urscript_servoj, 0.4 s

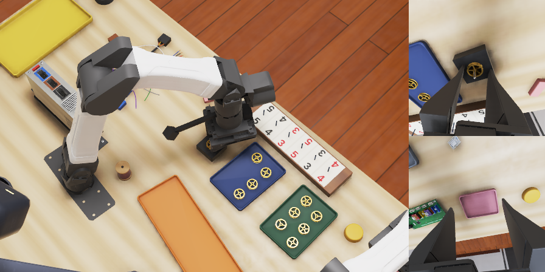R joints 2 27 73 82 92 1, 399 -297 915, -3 -4 -100, -1 100 -4, 75. L joints 24 18 104 55 90 -2, 345 179 830, 5 -1 -100, 44 90 1, 38. Camera -85 -393 2191, 28 38 -88, 79 -62 -2
servoj([0.0271, 0.4641, 1.2812, 1.4233, 1.6099, 0.0170]) # right
rq_move(0) # right
servoj([0.4117, 0.3177, 1.8131, 0.9632, 1.5784, -0.0404]) # left
rq_move(126) # left

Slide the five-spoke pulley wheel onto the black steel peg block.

servoj([0.4116, 0.3099, 1.7782, 1.0240, 1.5781, -0.0404]) # left
